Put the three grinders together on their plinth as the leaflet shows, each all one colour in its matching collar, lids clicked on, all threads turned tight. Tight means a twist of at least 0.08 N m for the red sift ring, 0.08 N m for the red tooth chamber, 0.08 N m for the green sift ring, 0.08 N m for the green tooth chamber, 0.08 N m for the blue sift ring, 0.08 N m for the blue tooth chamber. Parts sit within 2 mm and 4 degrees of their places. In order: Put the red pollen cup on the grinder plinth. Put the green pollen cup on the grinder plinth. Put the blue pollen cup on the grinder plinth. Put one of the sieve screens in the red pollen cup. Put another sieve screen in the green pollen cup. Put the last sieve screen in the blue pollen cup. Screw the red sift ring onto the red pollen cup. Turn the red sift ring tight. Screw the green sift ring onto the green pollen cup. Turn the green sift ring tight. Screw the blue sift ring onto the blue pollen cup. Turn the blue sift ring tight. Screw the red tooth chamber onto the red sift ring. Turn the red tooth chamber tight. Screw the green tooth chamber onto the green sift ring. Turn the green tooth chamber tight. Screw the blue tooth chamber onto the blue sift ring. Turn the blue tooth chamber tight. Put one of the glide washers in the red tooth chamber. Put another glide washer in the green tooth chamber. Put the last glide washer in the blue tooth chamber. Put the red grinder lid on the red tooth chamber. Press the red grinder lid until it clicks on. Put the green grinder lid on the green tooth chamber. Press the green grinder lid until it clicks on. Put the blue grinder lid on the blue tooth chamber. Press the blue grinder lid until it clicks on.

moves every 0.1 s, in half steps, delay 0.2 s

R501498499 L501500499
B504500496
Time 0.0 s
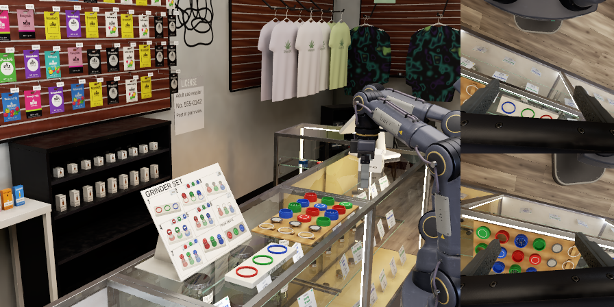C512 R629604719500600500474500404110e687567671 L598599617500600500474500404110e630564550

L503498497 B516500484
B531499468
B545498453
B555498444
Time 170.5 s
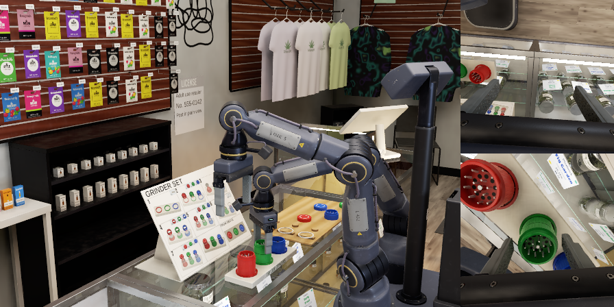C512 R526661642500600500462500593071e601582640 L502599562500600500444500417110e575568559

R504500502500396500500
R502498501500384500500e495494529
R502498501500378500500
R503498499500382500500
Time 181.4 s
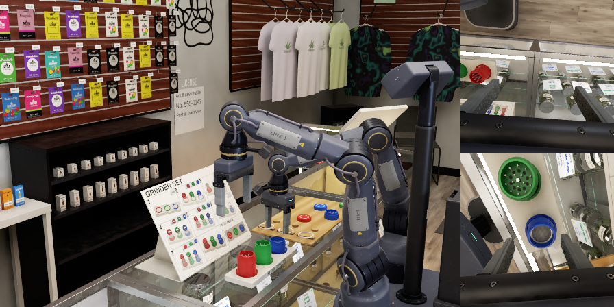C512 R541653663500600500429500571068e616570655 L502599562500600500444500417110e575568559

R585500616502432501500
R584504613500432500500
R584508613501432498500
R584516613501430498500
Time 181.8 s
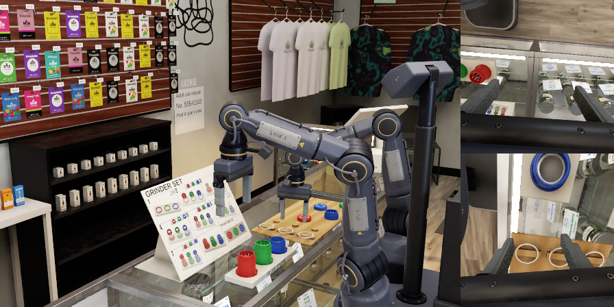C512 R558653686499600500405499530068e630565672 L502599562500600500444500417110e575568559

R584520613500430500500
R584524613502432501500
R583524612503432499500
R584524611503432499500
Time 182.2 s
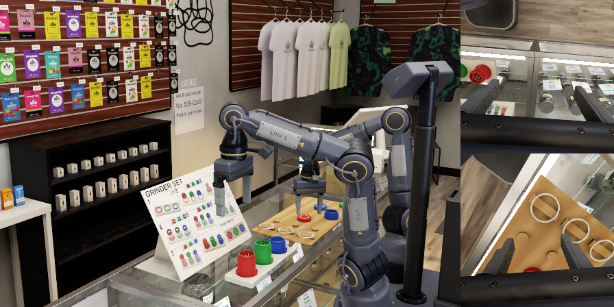C512 R575656710500600499402500481068e642565685 L502599562500600500444500417110e575568559

R583522612500430500500
R576520604500436500500
R569518595503442499500
R549512564503460499500
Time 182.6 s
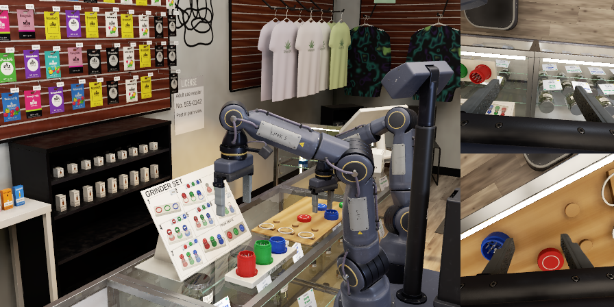C512 R591661733500600499422499438068e648566691 L502599562500600500444500417110e575568559

R529506537502476501500
R512500512500490500500
hold
hold
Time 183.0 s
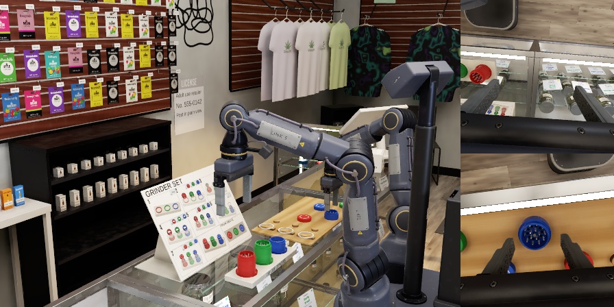C512 R602664747500600500444500417068e646567695 L502599562500600500444500417110e575568559

hold
R501500498
hold
R499500497
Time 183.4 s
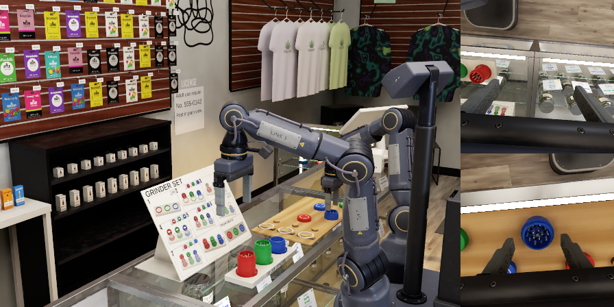C512 R602664748500600500445500417068e646568695 L502599562500600500444500417110e575568559

R499500497
hold
hold
R503510499
R505520498
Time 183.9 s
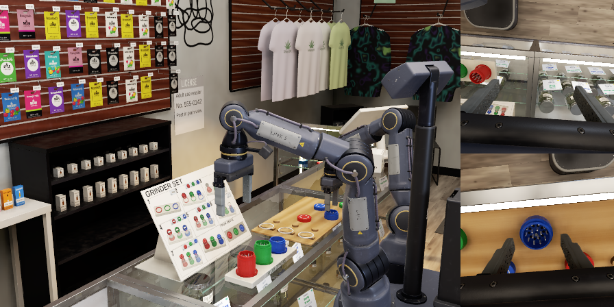C512 R602664747500600500445500417068e646568695 L502599562500600500444500417110e575568559

R505530498e479502501
R503534499
R500532500
R503522499
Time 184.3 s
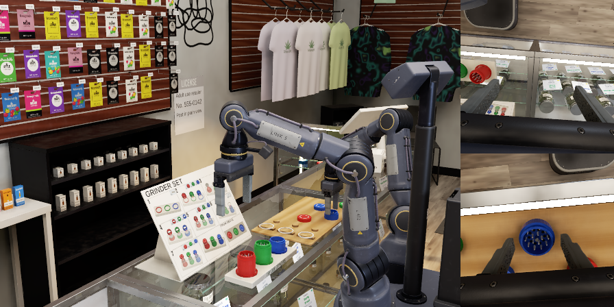C512 R602669747500600500445500417068e644568695 L502599562500600500444500417110e575568559

R503512499
hold
hold
hold
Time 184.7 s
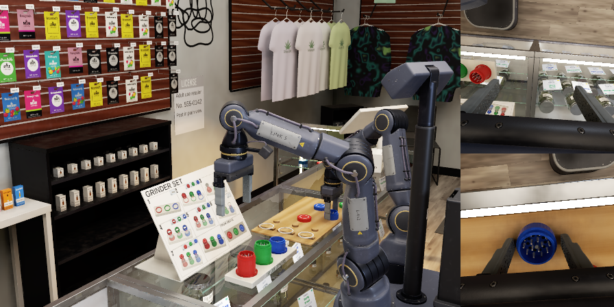C512 R602673747500600500445500417068e640569696 L502599562500600500444500417110e575568559

hold
hold
R503498499
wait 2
R502498501502500501460
R502498501502500501460
R503498499500500500460
hold
R503498499500500500460
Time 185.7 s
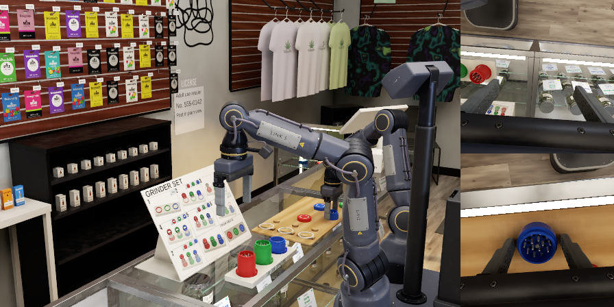C512 R602673748500600500445500417068e640568696 L502599562500600500444500417110e575568559

R503498499500500500490
R500494496500496500490
R495484488500486500490
R482462473500464500500
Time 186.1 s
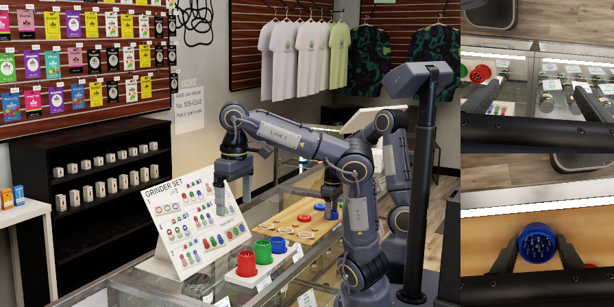C512 R602673748500600500445500417055e640568696 L502599562500600500444500417110e575568559

R465434449500434500500
R450418430500406500500
R442426418500390500500
R440450414500384500500
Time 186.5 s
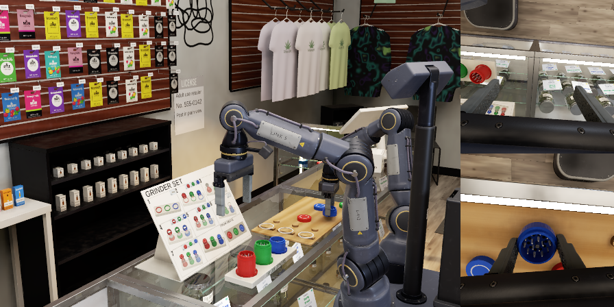C512 R598666742500600500468500405055e646567694 L502599562500600500444500417110e575568559

R440476414500384500500
R436492413500380500500
R438498413498382499500
R436498413498380499500
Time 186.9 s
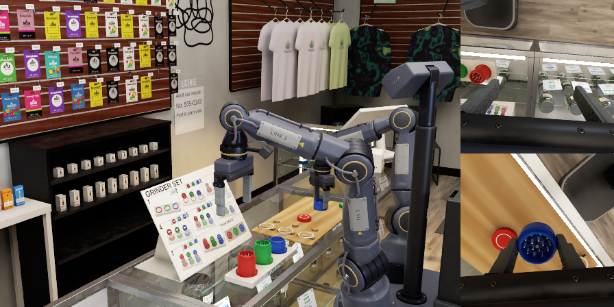C512 R586655725500600501546501411055e651567692 L502599562500600500444500417110e575568559

R440498414499384502500
R438500413499382502500e456500489
R439500412499382502500e448502488
R438498413500382500500
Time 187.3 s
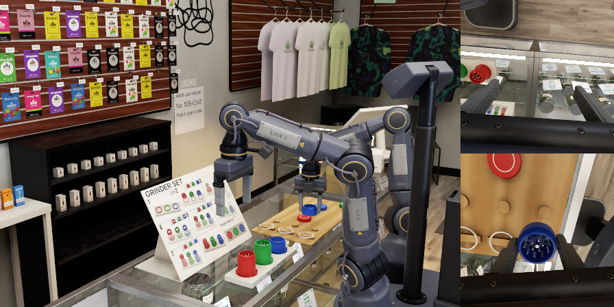C512 R572654707501600500597500475055e643567691 L502599562500600500444500417110e575568559

R439498416500384500500
R438498413499380502500
R438500413499382502500
R439500412499380502500
